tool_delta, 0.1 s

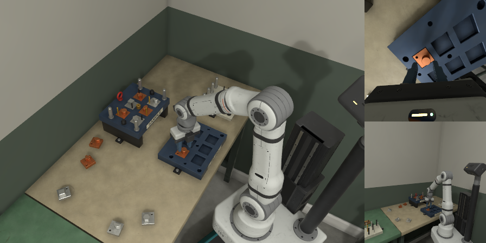R 50 1061 828, 0 100 0, 87 0 50, 36. Base. Camera 1142, 3 74 67, 100 -4 0

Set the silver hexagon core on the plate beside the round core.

R486481495500500499500 B500500500
